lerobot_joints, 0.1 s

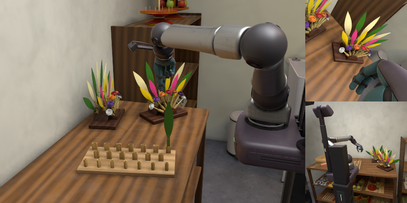R joints -79 55 -102 111 25 61 48, 441 -26 279, -3 -3 -100, 26 -97 2, 21, tips 16 29 125, 24 65 125, 6 65 125, -10 40 67, -22 39 60. Torso joints 684. Base. Camera 155 998 619, 28 -89 -35, -96 -29 -1
{"j1.pos": -79.1, "j2.pos": 55.2, "j3.pos": -102.3, "j4.pos": 110.7, "j5.pos": 25.0, "j6.pos": 61.1, "j7.pos": 47.6, "grip.pos": 21, "thumb_x.pos": 15.6, "thumb_y.pos": 29.1, "thumb_z.pos": 124.6, "index_x.pos": 23.6, "index_y.pos": 64.7, "index_z.pos": 124.9, "middle_x.pos": 6.1, "middle_y.pos": 64.8, "middle_z.pos": 124.7, "ring_x.pos": -9.8, "ring_y.pos": 40.1, "ring_z.pos": 66.6, "little_x.pos": -21.6, "little_y.pos": 39.3, "little_z.pos": 60.1, "t1.pos": 683.6, "forward.pos": 0.0, "left.pos": 0.0, "turn_left.pos": 0.0}

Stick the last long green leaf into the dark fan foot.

{"j1.pos": -87.1, "j2.pos": 58.6, "j3.pos": -105.0, "j4.pos": 116.1, "j5.pos": 26.6, "j6.pos": 63.5, "j7.pos": 52.7, "grip.pos": 21, "thumb_x.pos": 15.5, "thumb_y.pos": 29.3, "thumb_z.pos": 124.6, "index_x.pos": 23.6, "index_y.pos": 64.8, "index_z.pos": 124.9, "middle_x.pos": 6.1, "middle_y.pos": 64.9, "middle_z.pos": 124.7, "ring_x.pos": -9.9, "ring_y.pos": 40.1, "ring_z.pos": 66.8, "little_x.pos": -21.4, "little_y.pos": 39.3, "little_z.pos": 60.2, "t1.pos": 683.6, "forward.pos": 0.0, "left.pos": 0.0, "turn_left.pos": 0.0}
